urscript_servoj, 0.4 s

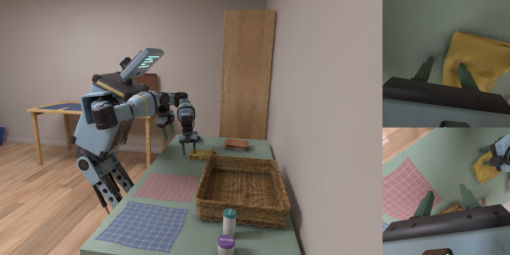R joints 122 65 -84 123 -80 82 -104, 434 -248 209, 14 24 -96, 27 92 27, 58. L joints 113 10 -105 87 83 -73 -6, 505 -3 23, 9 -1 -100, 99 9 9, 56. Torso joints 421. Base. Camera 786 -1638 622, -16 95 -25, 99 17 1
servoj([2.1353, 1.1409, -1.4683, 2.1530, -1.3980, 1.4397, -1.8215]) # right
rq_move(120) # right
servoj([1.9722, 0.1715, -1.8369, 1.5134, 1.4538, -1.2717, -0.1042]) # left
rq_move(125) # left
set_torso([0.421])
set_base([0.000, 0.000, 0.0000])

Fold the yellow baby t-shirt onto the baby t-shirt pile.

servoj([1.9628, 0.1688, -1.8403, 1.5040, 1.4475, -1.2656, -0.1082]) # left
